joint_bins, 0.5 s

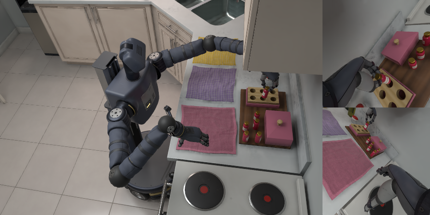R joints 95 60 -56 113 -85 89 -160, 469 -221 1082, 0 0 -100, 82 58 0, 96, tips 15 -12 123, 21 106 124, 4 106 125, -13 107 122, -28 104 102. L joints 104 36 -82 63 81 -75 18, 704 252 1056, -1 0 -100, -99 17 1, 12, tips 16 -33 124, 24 -63 125, 6 -58 125, -10 -43 56, -22 -42 51. Torso joints 574. Base. Camera 752 -866 2196, -35 54 -77, 90 42 -11

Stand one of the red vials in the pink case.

128 128 128 128 128 128 128 255 128 128 128 128 128 128 128 128 128 128 128 128 128 128 128 126 122 130 75 139 134 80 1 127 126 127 128 128 128 128 128 128 128 128 128 128 128 128 127 128 128 128
